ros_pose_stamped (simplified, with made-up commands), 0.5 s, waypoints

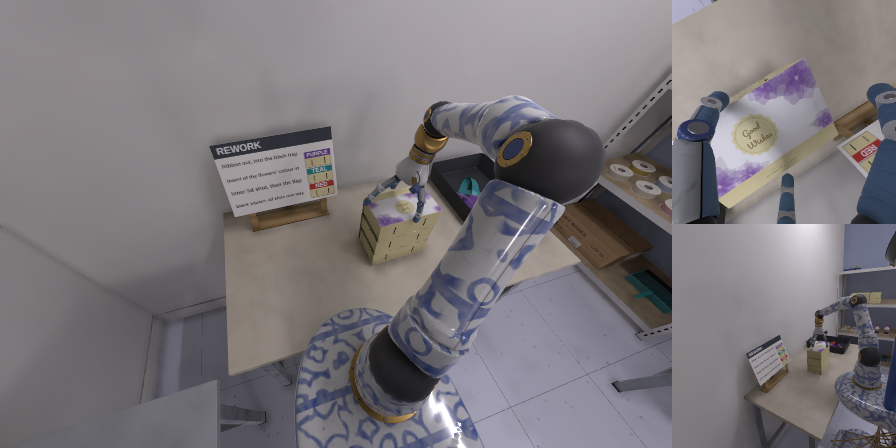R 449 -184 236, -4 28 -96, 85 52 12, 142, tips 0 -76 149, 84 49 136, -70 47 144. Base. Camera 12 129 774, 60 -18 -78, -29 -96 0
pose: {position: {x: 0.4495, y: -0.1841, z: 0.2362}, orientation: {x: -0.478, y: -0.867, z: -0.113, w: 0.083}}
gripper: {position: 0.1421}
thumb: {thumb_x: 0.0000, thumb_y: -0.0756, thumb_z: 0.1489}
index: {index_x: 0.0842, index_y: 0.0486, index_z: 0.1363}
middle: {middle_x: -0.0702, middle_y: 0.0471, middle_z: 0.1440}
base: {forward: 0.0000, left: 0.0000, turn_left: 0.000}

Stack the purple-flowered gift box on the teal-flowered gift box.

pose: {position: {x: 0.4493, y: -0.1837, z: 0.2953}, orientation: {x: -0.478, y: -0.867, z: -0.113, w: 0.084}}
thumb: {thumb_x: 0.0000, thumb_y: -0.0957, thumb_z: 0.1371}
index: {index_x: 0.0915, index_y: 0.0524, index_z: 0.1319}
middle: {middle_x: -0.0842, middle_y: 0.0485, middle_z: 0.1372}
base: {forward: 0.0001, left: 0.0002, turn_left: 0.000}
